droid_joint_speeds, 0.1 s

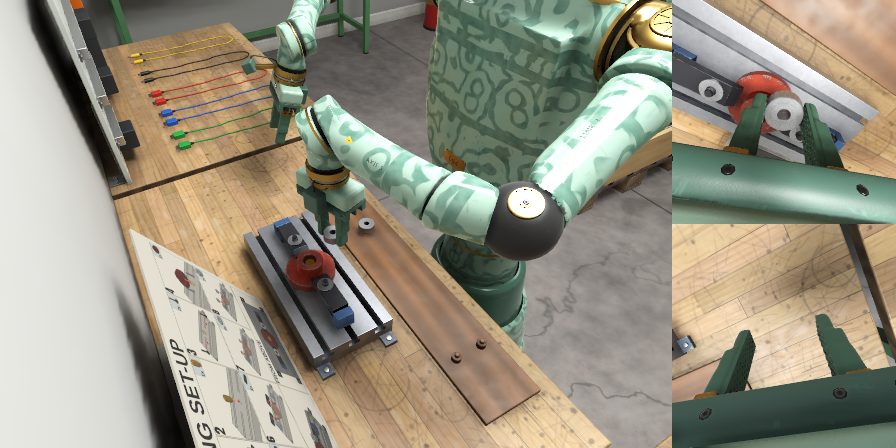R joints 53 71 -65 129 84 -97 -80, 392 -321 128, 30 -7 -95, -22 -98 0, 59. L joints 72 17 -78 92 110 -119 131, 443 38 130, -1 0 -100, -31 95 1, 33. Torso joints 423. Base. Camera 694 545 688, -33 -65 -69, -88 48 -3

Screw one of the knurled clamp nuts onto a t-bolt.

[0.00, 0.00, 0.00, 0.00, 0.00, 0.01, 0.00, 0.47, 0.15, -0.61, -0.08, -1.00, -0.14, 0.27, 0.75, 0.79, 0.000, 0.000, 0.000, 0.00]
